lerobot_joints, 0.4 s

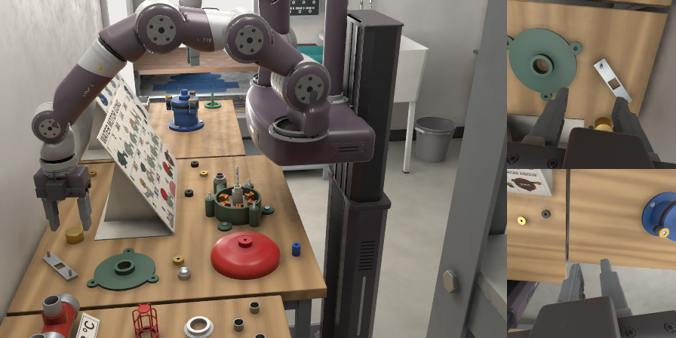R joints 44 0 20 114 0 46 -60, 283 -405 1164, 0 -1 -100, 27 -96 1, 23. L joints 9 50 19 67 0 45 75, 553 262 990, 0 -1 -100, 99 -11 0, 56. Torso joints 829. Base. Camera 278 1209 1545, -10 -90 -43, -99 12 -1
{"right_j1.pos": 44.1, "right_j2.pos": 0.2, "right_j3.pos": 19.7, "right_j4.pos": 113.6, "right_j5.pos": -0.3, "right_j6.pos": 46.0, "right_j7.pos": -59.7, "right_grip.pos": 25, "left_j1.pos": 8.5, "left_j2.pos": 49.7, "left_j3.pos": 18.6, "left_j4.pos": 66.5, "left_j5.pos": 0.4, "left_j6.pos": 45.3, "left_j7.pos": 74.8, "left_grip.pos": 59, "t1.pos": 829.1, "forward.pos": 0.0, "left.pos": 0.0, "turn_left.pos": 0.0}

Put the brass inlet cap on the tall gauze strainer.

{"right_j1.pos": 44.3, "right_j2.pos": 0.0, "right_j3.pos": 19.7, "right_j4.pos": 113.8, "right_j5.pos": -0.2, "right_j6.pos": 46.0, "right_j7.pos": -59.9, "right_grip.pos": 25, "left_j1.pos": -1.2, "left_j2.pos": 64.5, "left_j3.pos": 13.5, "left_j4.pos": 52.5, "left_j5.pos": 0.3, "left_j6.pos": 49.3, "left_j7.pos": 84.5, "left_grip.pos": 59, "t1.pos": 829.1, "forward.pos": -0.1, "left.pos": 0.0, "turn_left.pos": 0.0}
